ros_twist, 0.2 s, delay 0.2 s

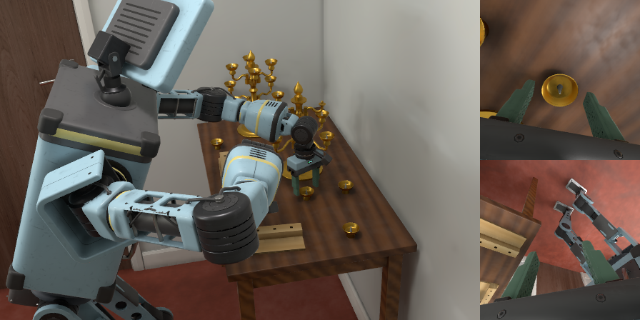R 333 -147 253, -25 20 -95, -72 -70 4, 60. L 606 280 44, 0 0 -100, -91 -42 0, 68. Base. Camera 249 -1234 1055, 9 86 -50, 99 -14 -8

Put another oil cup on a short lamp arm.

right_twist: {linear: {x: 0.000, y: 0.000, z: 0.000}, angular: {x: 0.00, y: 0.00, z: 0.00}}
right_gripper: {position: 0.060}
left_twist: {linear: {x: -0.001, y: -0.002, z: -0.007}, angular: {x: 0.00, y: 0.00, z: 0.00}}
left_gripper: {position: 0.068}
cmd_vel: {linear: {x: 0.000, y: 0.000}, angular: {z: 0.00}}
